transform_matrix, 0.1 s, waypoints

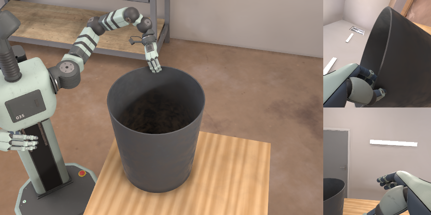R 486 -60 643, -15 79 -59, 86 40 32, 81, tips 13 -10 103, 18 89 104, 3 90 105, -11 90 102. L 229 563 442, 33 17 -93, -84 50 -21, 4, tips 13 -34 103, 18 -51 105, 2 -51 106, -11 -52 102. Camera 1346 -91 1552, -59 36 -72, 53 85 -1
right matrix: -0.486 0.861 -0.150 0.486 0.458 0.397 0.795 -0.060 0.744 0.317 -0.588 0.643; gripper: 0.081; thumb: 0.013 -0.010 0.103; index: 0.018 0.089 0.104; middle: 0.003 0.090 0.105; ring: -0.011 0.090 0.102
left matrix: -0.430 -0.840 0.332 0.229 -0.847 0.502 0.174 0.563 -0.312 -0.206 -0.927 0.442; gripper: 0.004; thumb: 0.013 -0.034 0.103; index: 0.018 -0.051 0.105; middle: 0.002 -0.051 0.106; ring: -0.011 -0.052 0.102

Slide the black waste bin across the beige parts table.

right matrix: -0.486 0.861 -0.150 0.487 0.458 0.397 0.796 -0.061 0.745 0.318 -0.587 0.643
left matrix: -0.430 -0.840 0.330 0.224 -0.848 0.501 0.171 0.555 -0.310 -0.206 -0.928 0.491; gripper: 0.014; thumb: 0.013 -0.028 0.103; index: 0.018 -0.057 0.105; middle: 0.002 -0.058 0.106; ring: -0.011 -0.059 0.102
